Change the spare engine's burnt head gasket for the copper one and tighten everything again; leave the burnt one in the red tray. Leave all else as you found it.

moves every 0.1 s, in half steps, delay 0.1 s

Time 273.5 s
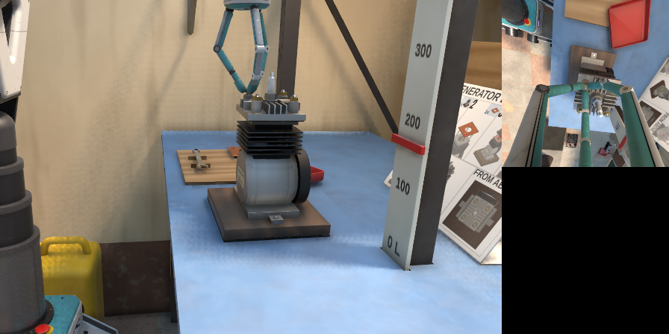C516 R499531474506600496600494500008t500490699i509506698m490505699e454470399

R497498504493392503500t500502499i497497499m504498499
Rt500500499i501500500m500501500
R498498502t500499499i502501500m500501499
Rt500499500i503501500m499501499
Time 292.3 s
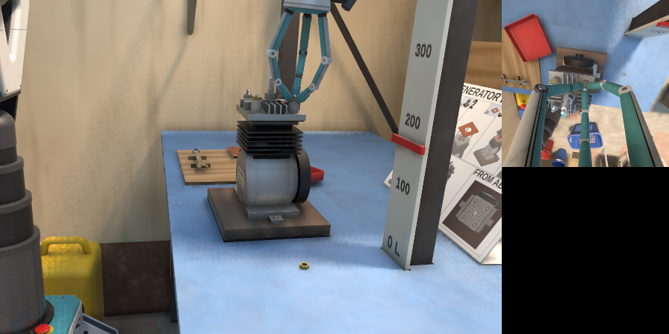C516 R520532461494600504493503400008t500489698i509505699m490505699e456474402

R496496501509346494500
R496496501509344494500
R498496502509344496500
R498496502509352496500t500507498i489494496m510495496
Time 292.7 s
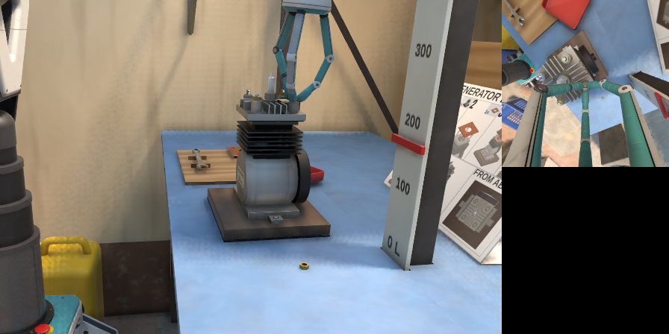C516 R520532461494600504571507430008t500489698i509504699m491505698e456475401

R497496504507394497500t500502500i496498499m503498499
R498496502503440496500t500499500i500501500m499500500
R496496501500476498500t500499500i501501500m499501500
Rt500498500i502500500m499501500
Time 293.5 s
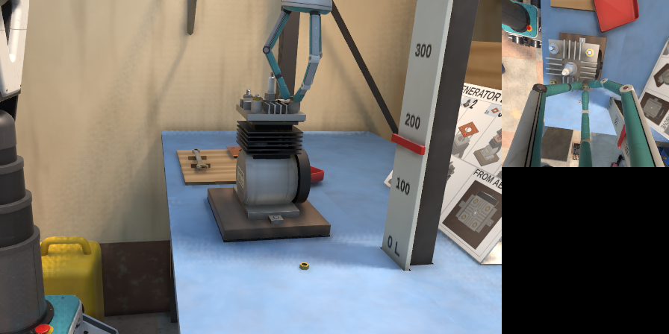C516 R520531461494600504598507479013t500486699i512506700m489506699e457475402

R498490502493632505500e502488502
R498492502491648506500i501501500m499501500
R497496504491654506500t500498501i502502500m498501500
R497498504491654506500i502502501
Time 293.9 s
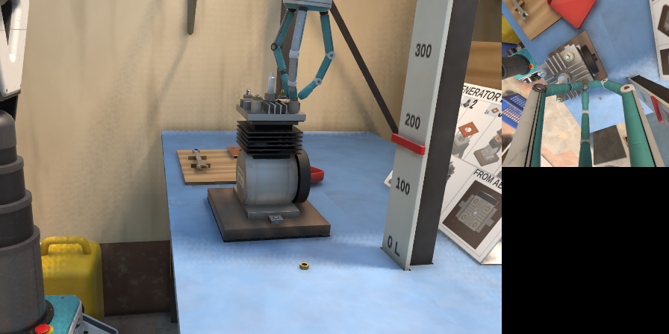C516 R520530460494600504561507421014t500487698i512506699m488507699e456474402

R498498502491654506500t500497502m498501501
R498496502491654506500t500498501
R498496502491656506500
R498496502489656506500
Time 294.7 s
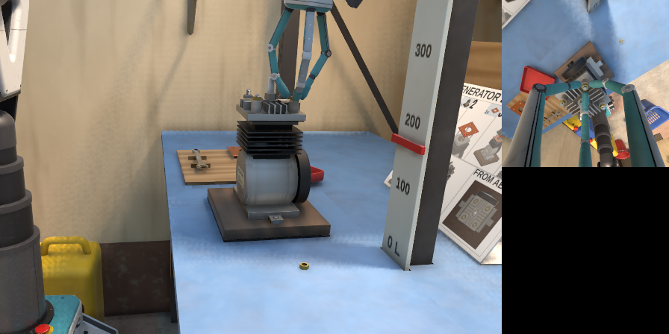C516 R520530461494600504411496454019t500484700i514508700m488508700e456473402

R496498501491656506500m499500500
R498496502491656506500
R498498502491656506500
R498496502491656506500e502492502
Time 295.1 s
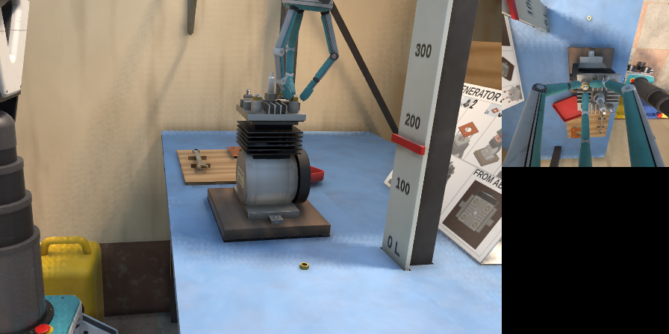C516 R520530461494600504408493538019t500484700i514508700m486508700e456472402

R498496502491656506500
R498496502491654506500
R498498502491654506500
R498500502491654506500t500503500i497499500m503499500
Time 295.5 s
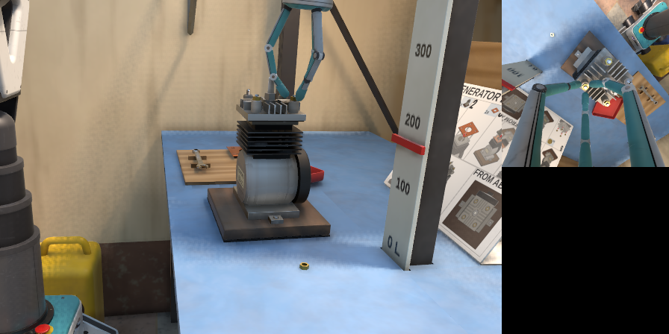C516 R520530461494600504470494595019t500484700i514508700m486508700e456471402

R498502502491656506500t500505500i495498500m505497500
R495504503491648506500t500505500i495498500e498492500
R495504503493608505500t500503499i496498499m503498499
Rt500507497i491495496m508495496
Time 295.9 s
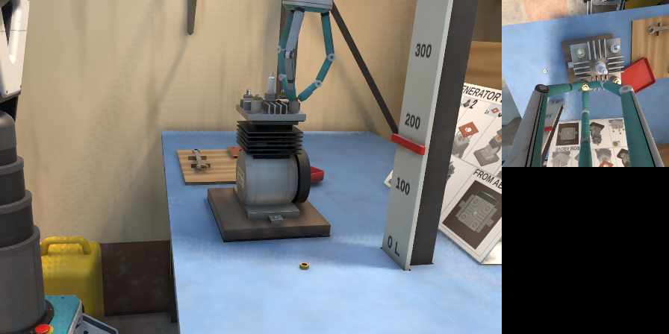C516 R520531461494600504551500586012t500488700i511506700m489506700e456470402

Rt500511495i486492493m514492493
R498500502500508500500t500512496i485492494m515491494
Rt500511496
hold
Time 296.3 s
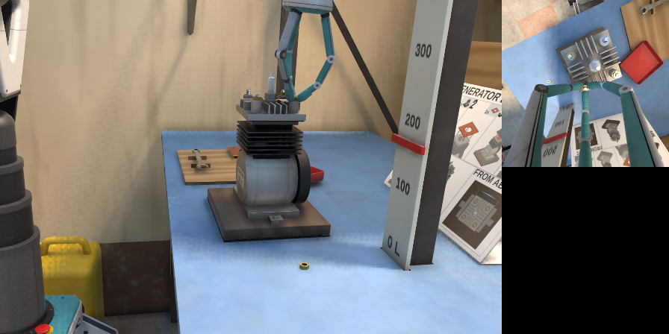C516 R520531461494600504565501576008t500489699i509505699m491505699e456469402

R498498502m514492494
R498498502500474498500
R498498502503428496500
R498498502507384495500
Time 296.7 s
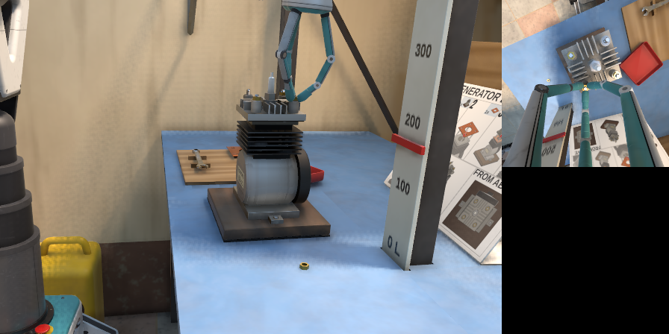C516 R520531461494600504560500580008t500489698i509506699m491505699e455469401

R498498502509358496500
R498498502509348494500
R498498502509346494500
R498498502509344494500
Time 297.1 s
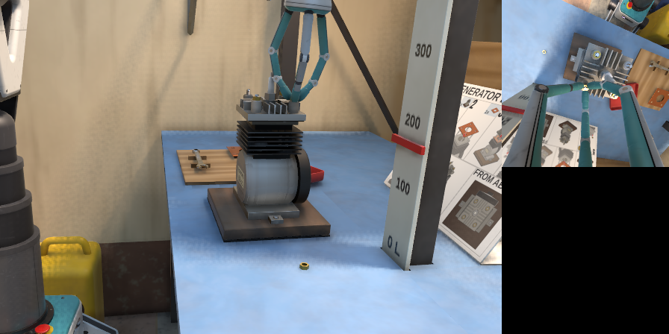C516 R520531461494600504488495599008t500490698i509506699m491505699e456471401

R498498502509344494500
R497498504509344494500
R497496504509346494500t500510497i486491494m515492494e500506500
R497498504509346494500
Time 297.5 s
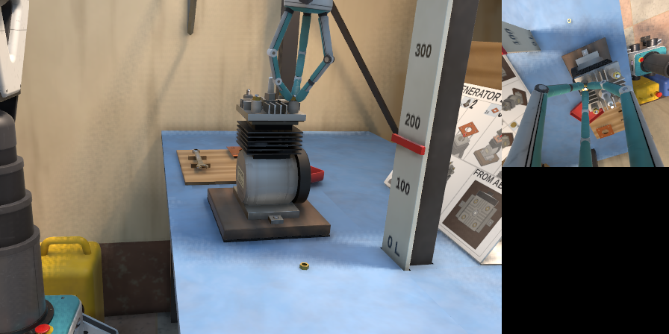C516 R520531461494600504416492554008t500490698i509506699m491505699e456472402

R498498502509344494500
R498498502510344492500
R498498502510344492500
R498498502509344494500
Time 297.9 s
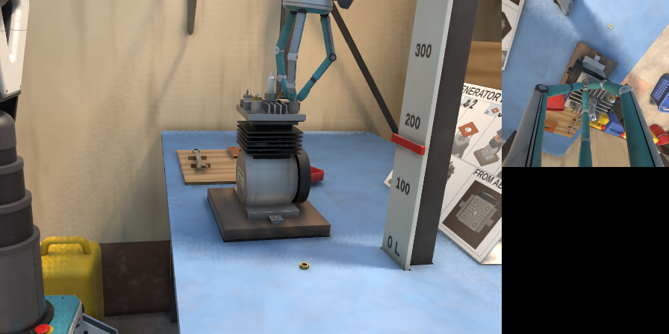C516 R520531461494600504405495471008t500490698i509506699m491506699e456473402

R498498502509344494500e500502500
R498498502509344494500
R498496502509346494500
R496498501509346494500
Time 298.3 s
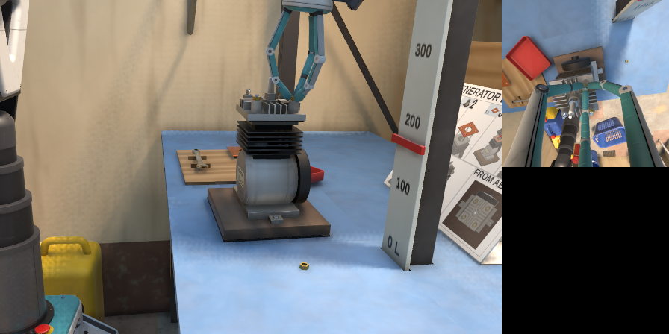C516 R520531461494600504461501408008t500490699i509505699m491505699e456473402

R498498502509346494500
R498498502509344494500
R498498502509344494500
R498498502509344494500
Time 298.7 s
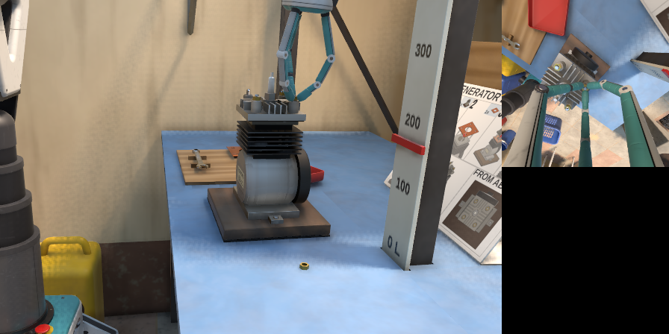C516 R520531461494600504545506411008t500489699i509505699m491505699e456474402

R498498502509344494500
R498498502507370495500t500505498i493496497m508496497
R498498502505416497500t500499500i499500500m500500501
Ri501500500m499500500
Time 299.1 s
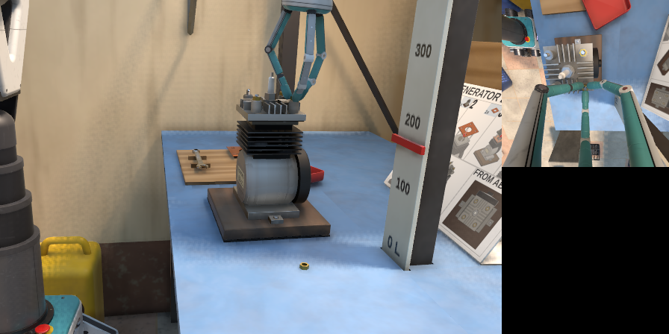C516 R520531461494600504596507471009t500489699i509505699m491505699e457475402

Rt500499500i501501500m499501500
Rt500498500i502501500m499501499
Rm499501500
Rm499501500
Ri501501500m498501500
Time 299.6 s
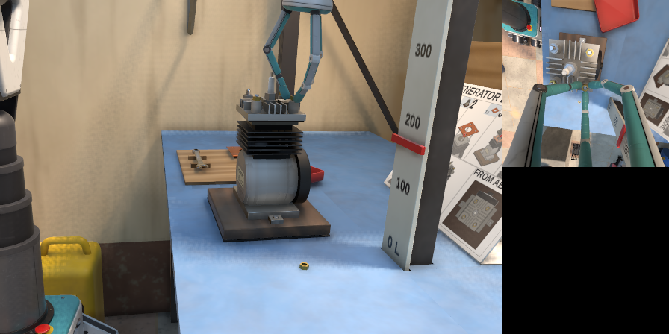C516 R520531461494600504598507482014t500486699i512507699m488506699e457476402

R498494502498526502500t500499500i502501500e498492500
R498490502495572503500m499501500
R498488502493616505500
R497492504491642504500
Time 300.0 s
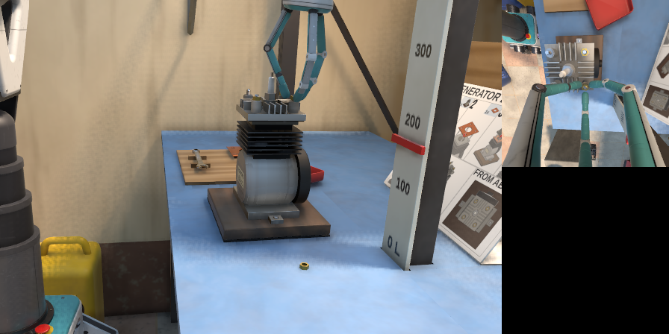C516 R520531460494600504592507461018t500485699i513508699m487507699e457475402

R497496504491650504500
R497498504491654504500
R498496502491654506500
R496496501491656506500
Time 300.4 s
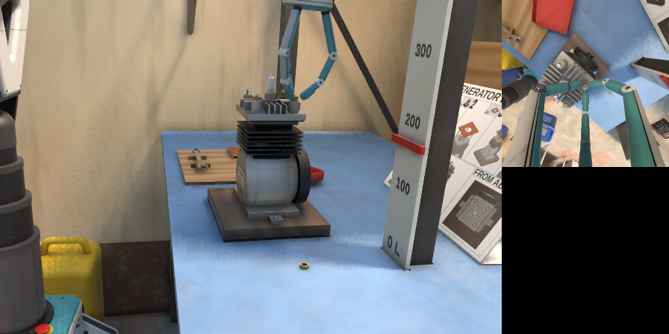C516 R520530461494600504533506406018t500485699i514508699m487508699e457474402

R498496502491656506500e496494497
R498498502491656506500
R498498502491656506500
R498498502491656506500
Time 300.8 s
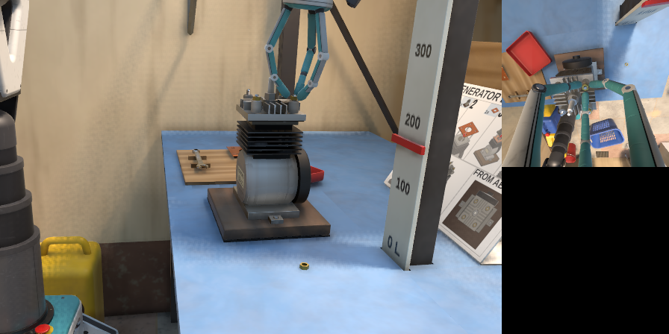C516 R520530461494600504448501414018t500485699i514508699m487508699e456473402

R496498501489654506500
R496498501489654506500
R495496503489654506500
R497498504491656506500e498490500
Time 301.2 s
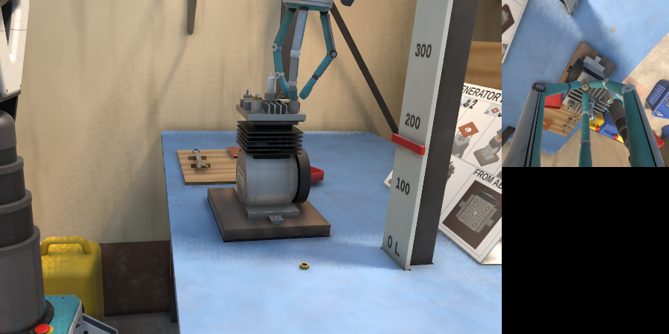C516 R520530460494600504401495484018t500485699i514508699m487508699e456472402

R497498504491656506500
R498496502491656504500
R498496502491656504500
R498498502491656506500
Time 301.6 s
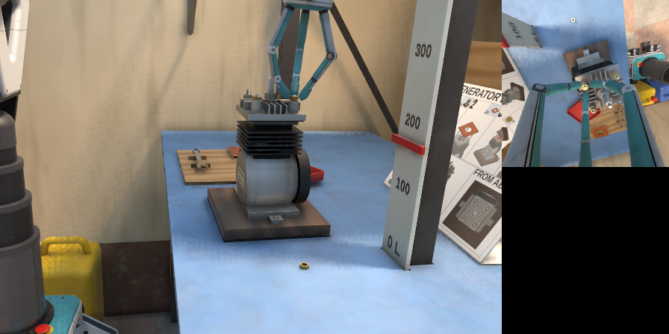C516 R520530461494600504425493565018t500485699i514508699m487508699e456471402

R498498502491656506500
R498498502491654506500
R498498502491654506500t500504500i497498500m503498500
R498502502491654506500
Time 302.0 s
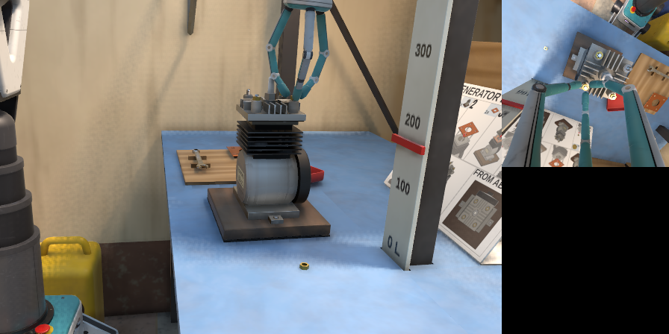C516 R520530461494600504502496600017t500485699i513506699m487508699e456470402

R497504504493630505500i497499501m503498501
R497504504495584503500t500499500i499500500m500499500
Rt500504499i494497498m506497498
Rt500510497i489494495m512494495
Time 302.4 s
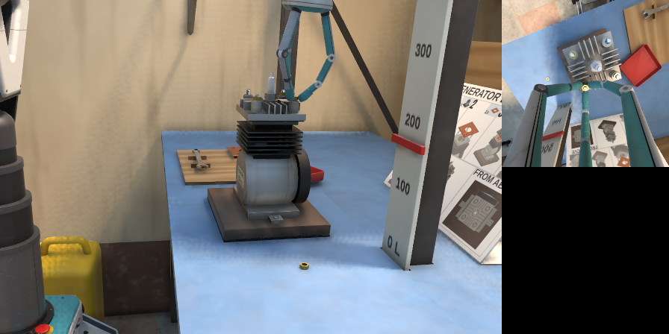C516 R520531461494600504563500578012t500487699i511506700m489506700e456470402

Rt500512496i486492494m515492494
hold
R498498502500492500500i488492495m513492494
R498498502502452498500
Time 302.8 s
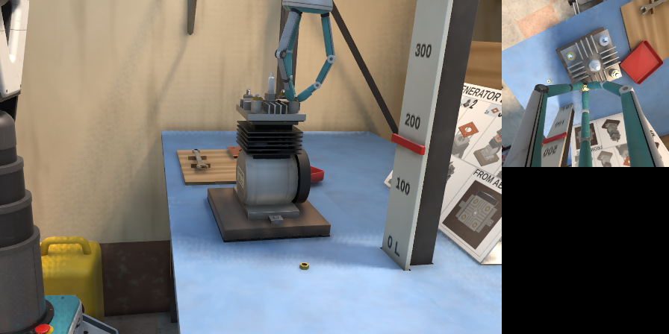C516 R520531461494600504565501576008t500489699i509505699m491505699e456470401

R498496502505406497500e502500502
R498496502507370495500
R498496502509352494500
R498496502509346494500
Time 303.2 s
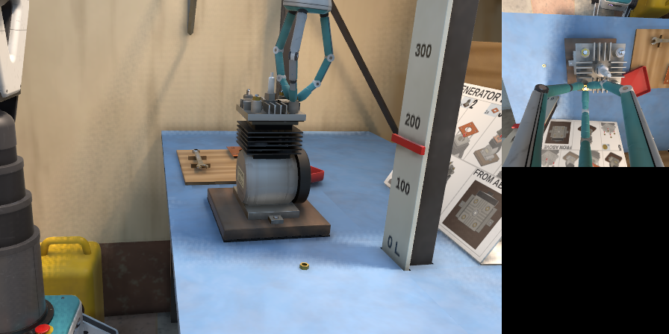C516 R520531461494600504520497598008t500489699i509505699m491505699e456470402

R498496502509344494500
R498498502509344494500
R496498501509346494500
R496496501509346494500
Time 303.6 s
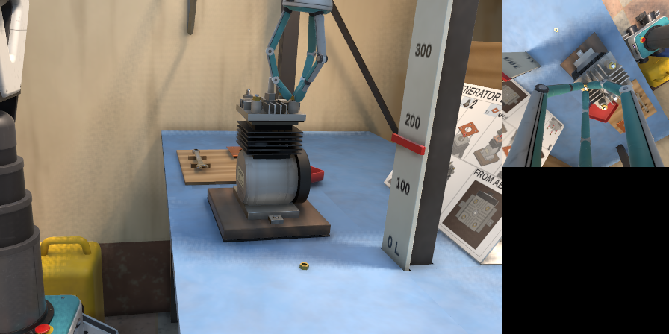C516 R520531461494600504438493578008t500490698i510505699m491505699e456471402

R498496502509344494500e500504500
R498496502509344494500
R498496502509344494500
R498498502509346494500
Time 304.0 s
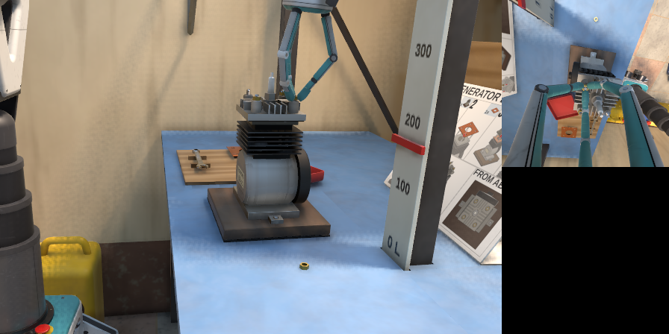C516 R520531461494600504400494503008t500490698i509505699m491505699e456472402

R498498502509344494500
R498496502509344494500i488491494
R498496502509344494500
R498496502509344494500
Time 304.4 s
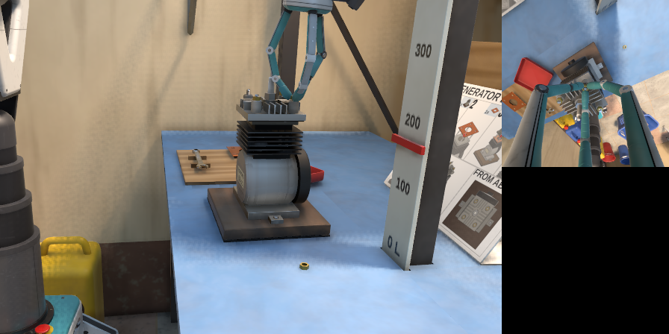C516 R520531461494600504434499425008t500489698i509505698m491505699e456473402

R498496502509344494500e498502498
R498496502509346494500
R498496502509346494500
R498496502509346494500
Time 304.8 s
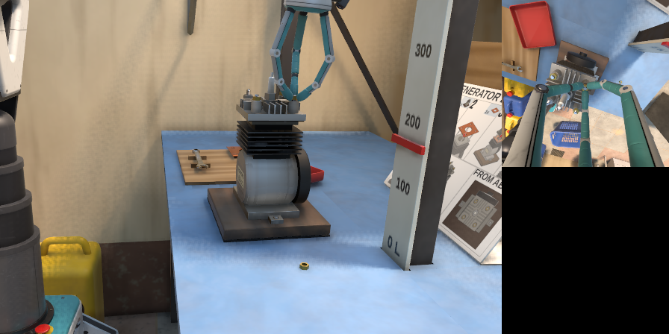C516 R520531461494600504514504401008t500489699i509505698m491505699e456474402

R498496502509344494500i489492495m514493494
R498496502509344496500
R498496502509352496500t500508497i492494497m510495496
R497496504507392497500t500503499i497498499m503498499
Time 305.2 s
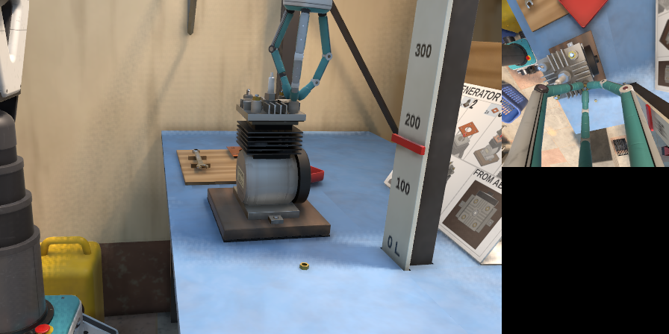C516 R520531461494600504585507447008t500489699i510504698m491505698e456475402

Rt500499500i500501500m499500500
Rt500499500i500501500m498500500
R498498502t500498500i501501500m498501500
hold
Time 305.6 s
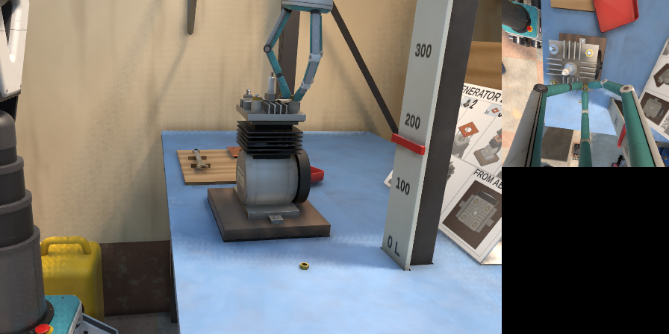C516 R520531461494600504598507481012t500487699i510506699m489506699e457475402

R498498502500506500500
R498494502498548502500
R498490502493594503500t500499500i501501500m499501500e498490500
R498490502491632504500i502501500
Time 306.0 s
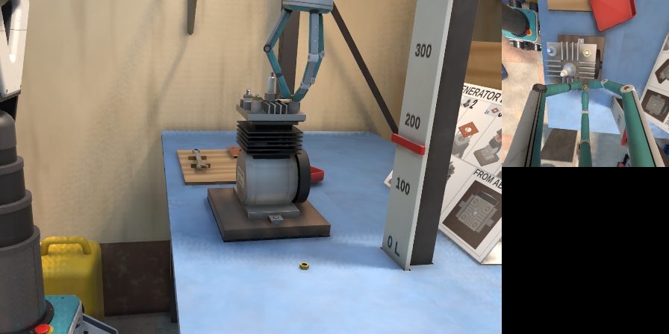C516 R520531461494600504595507469014t500486699i511506699m488506699e457475402

R496492501491648504500t500499501i502501501m499501501
R495496503491652506500t500499501
R498498502491654506500
R498498502491656506500
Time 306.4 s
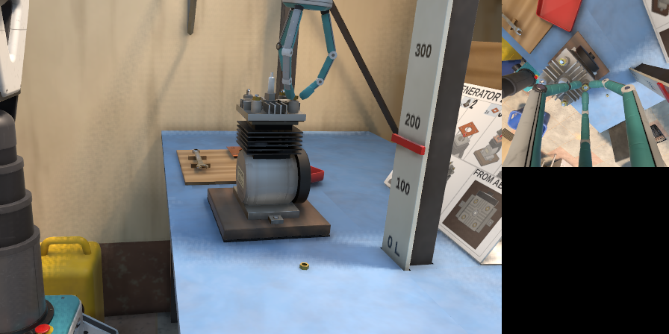C516 R520530461494600504543506410018t500485700i513508699m487507700e456474402

R498496502491656504500
R498496502491656504500e498492498
R498496502491654506500m499500500
R498498502491656506500
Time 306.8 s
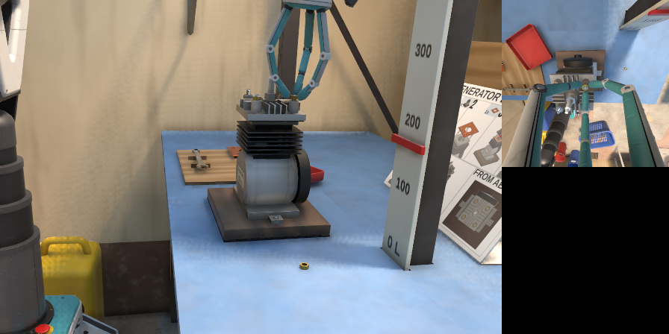C516 R520530461494600504458501409018t500484700i513508700m487507700e456473402

R497498504491656506500
R496498501489656506500
R496498501491654506500
R497496504491654506500
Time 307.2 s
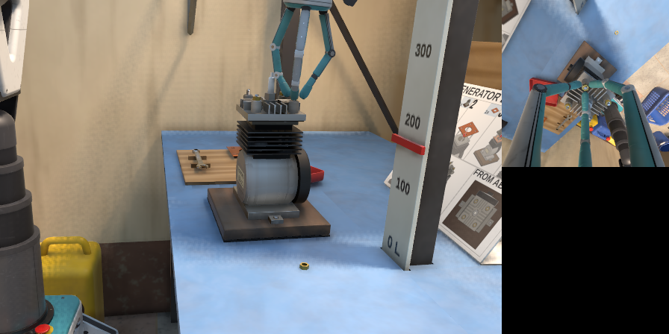C516 R520530460494600504404495474018t500484700i513508700m486507700e456472402

R498496502491656506500
R498496502491656506500e498490500
R498498502491656506500
R498498502491654506500
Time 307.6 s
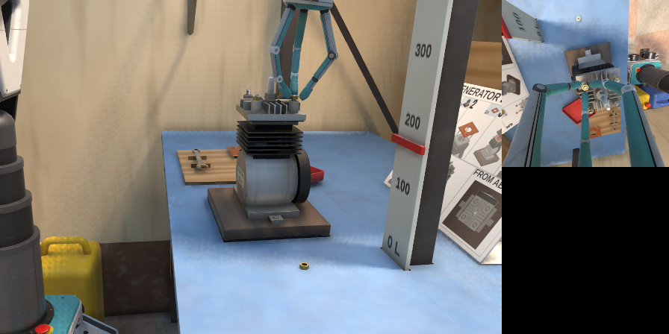C516 R520530461494600504418493557018t500484700i513508700m486507700e456472402

R498498502491654506500
R498498502491656506500
R498498502491656506500t500504500i497499500m503499500
R495502503491656506500t500506500i496497500m505498500
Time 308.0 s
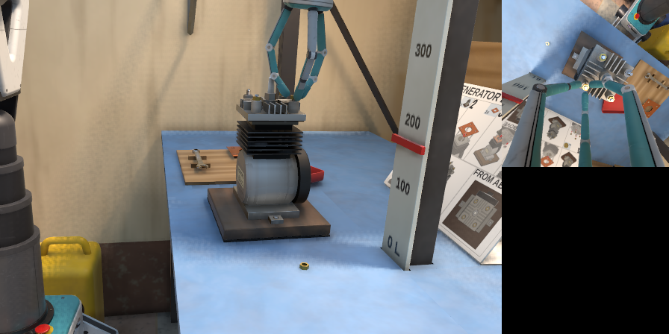C516 R520530461494600504491495599018t500485700i513508700m486507700e456470402

R495504503491648506500i496497500
R497504504493608505500t500503499i496498499m504498499
Rt500508497i490496496m509494496
Rt500512495i484493493m515490493
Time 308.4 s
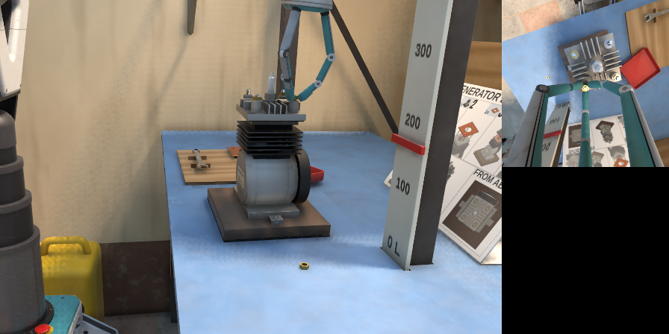C516 R520531461494600504561501579011t500488700i511506700m489507700e456470402

Rt500512495
R498498502i486492494
hold
R498498502502474498500
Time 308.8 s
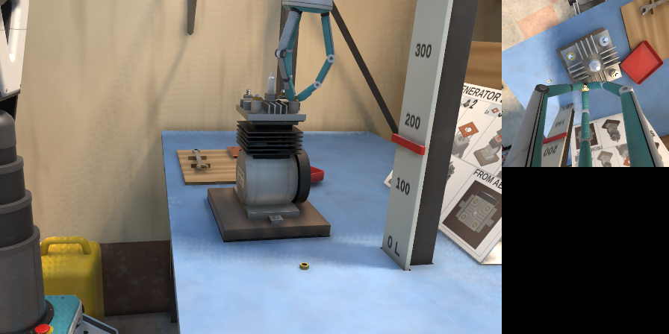C516 R520531461494600504565501576008t500490699i509506699m490505699e456470402

R498498502505428497500e498500498
R498498502507386495500
R498496502507360493500
R498496502509350494500
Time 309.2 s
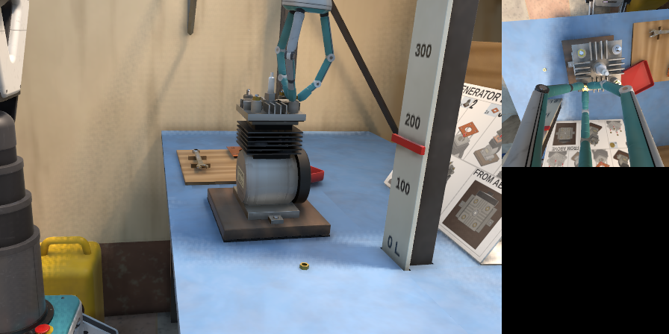C516 R520531461494600504530498595008t500490699i509506699m490505699e456470401

R498498502509346494500
R498498502509344494500
R497498504507344493500
R497498504507344493500
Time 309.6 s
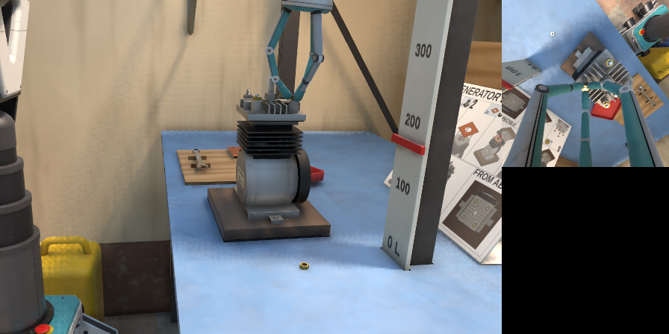C516 R520531461494600504447493585008t500490699i509506699m490505699e456471401

R497496504509344494500e502502502
R497496504509344494500
R497496504509344494500
R497498504509344494500
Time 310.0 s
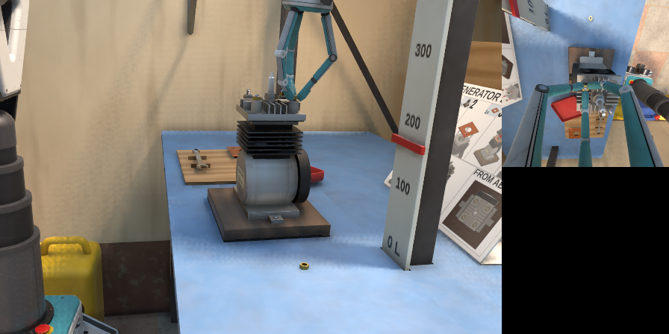C516 R520531461494600504401493514008t500490699i509506699m490505699e456472402

R498498502509344494500
R498498502509344494500
R496496501509346494500
R496496501509346494500
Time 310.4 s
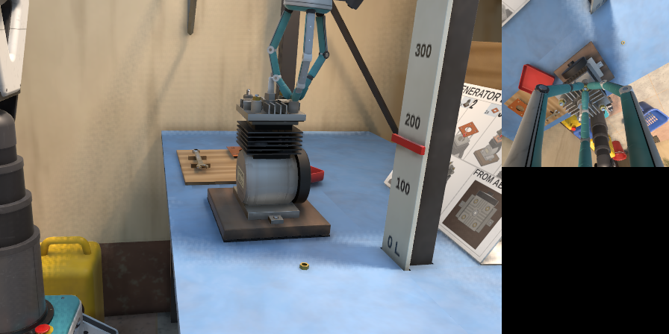C516 R520531461494600504426498433008t500490699i509506699m490505699e456473402

R498496502509346494500
R498498502509344494500i487491495m515492494
R498498502509344494500e498502498
R498498502509344494500
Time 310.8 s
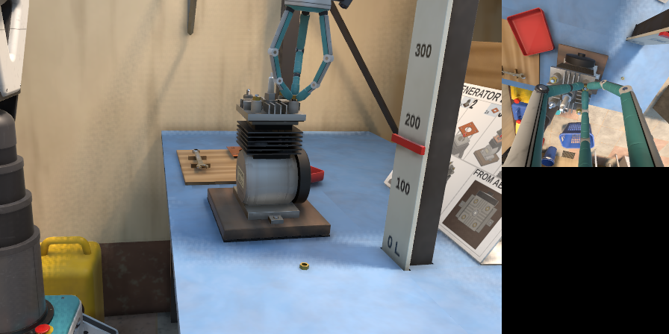C516 R520531461494600504503504400008t500490699i509505699m490505699e456474402

R498496502509344494500
R498496502509344494500
R498498502509344494500
R498498502507370495500t500505498i493496497m507496497
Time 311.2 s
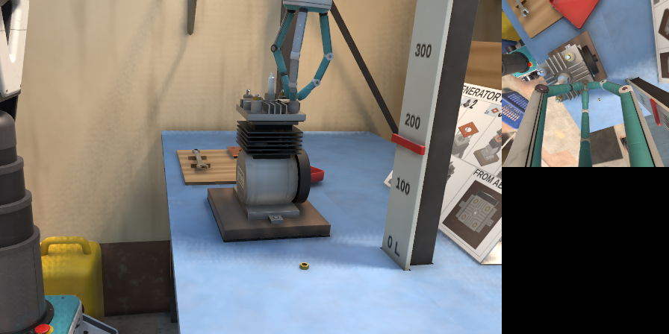C516 R520531461494600504579507439008t500490699i509505699m490505699e456474402

R498498502505418497500t500501500i499500500m500500501
Rt500499500i501501500m499501500
R498498502500486500500t500499500i501501500m499501500
Rt500498499i502501499m499501499
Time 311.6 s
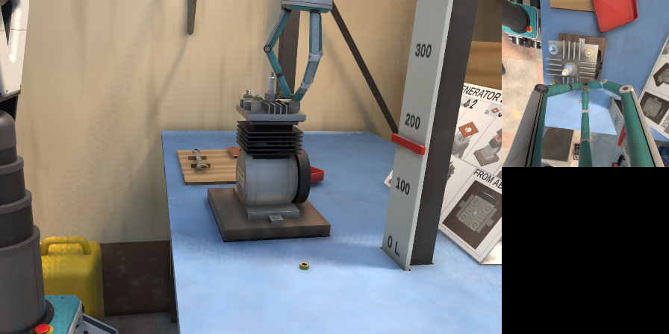C516 R520531461494600504598506480012t500488699i510506699m489506700e457475402

Ri501501500m499501500
Rm499501500
hold
R498494502498526500500t500499501i501500500m499501500
R498490502495572503500m499501500
